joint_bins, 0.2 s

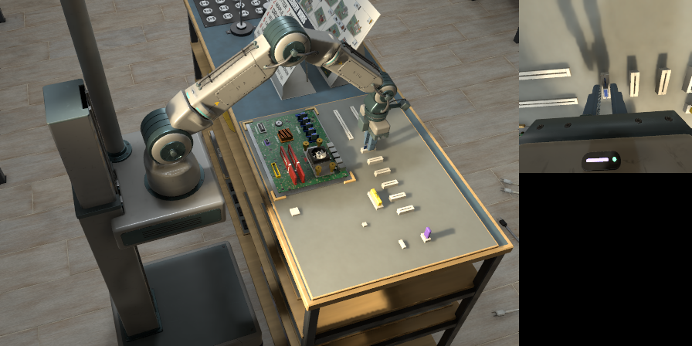R joints -3 52 -4 81 5 47 -2, 666 3 42, 0 0 -100, -2 -100 0, 16. Torso joints 541. Base. Camera -25 -1017 1257, 20 63 -75, 95 -32 -1

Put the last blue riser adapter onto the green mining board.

127 128 127 128 128 127 129 36 128 128 128 128
